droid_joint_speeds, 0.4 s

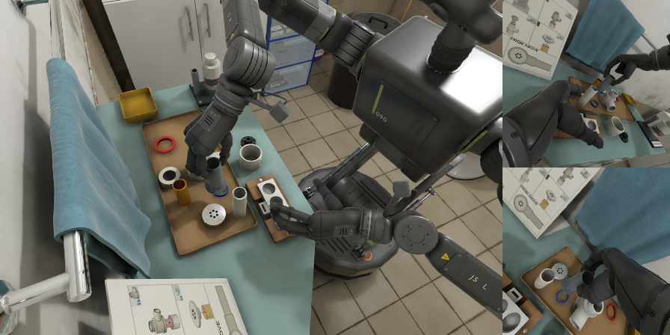R joints 139 39 -111 107 82 -65 64, 576 -130 909, 1 0 -100, 99 12 1, 27, tips 15 25 124, 24 67 125, 6 67 125, -9 41 57, -21 40 53. L joints 82 58 -77 136 27 -31 130, 454 13 875, -2 -94 -34, -100 2 0, 96, tips 15 12 123, 21 -106 124, 4 -106 125, -13 -107 122, -28 -104 102. Torso joints 122. Base. Camera 714 182 1392, -35 -45 -82, -82 57 4

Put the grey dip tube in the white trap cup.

[0.30, 0.56, 0.04, 0.85, 0.04, -0.26, 0.24, 0.87, 0.000, 0.000, 0.000, 0.000, 0.000, 0.000, 0.000, 0.000, 0.000, -0.001, 0.003, -0.002, -0.001, 0.003, -0.003, -0.01, 0.00, 0.00, -0.01, 0.00, 0.01, 0.00, 0.00, 0.000, 0.000, 0.000, 0.000, 0.000, 0.000, 0.000, 0.000, 0.000, 0.000, 0.000, 0.000, 0.000, 0.000, 0.000, 0.002, 0.000, 0.000, 0.000]
